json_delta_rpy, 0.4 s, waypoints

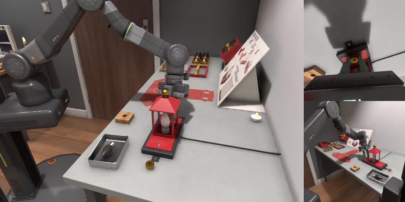R 659 -263 42, -14 -28 -95, 76 -65 8, 24. Base. Camera 521 -906 451, 9 88 -47, 99 -12 -4

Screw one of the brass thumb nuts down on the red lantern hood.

{"arm": {"position": {"x": 0.3, "y": -0.3, "z": -0.1}, "rotation": {"roll": 0.1, "pitch": -16.2, "yaw": -51.1}, "grip": 0.13}, "base": {"forward": -0.3, "left": 0.0, "turn_left": 0.0}}
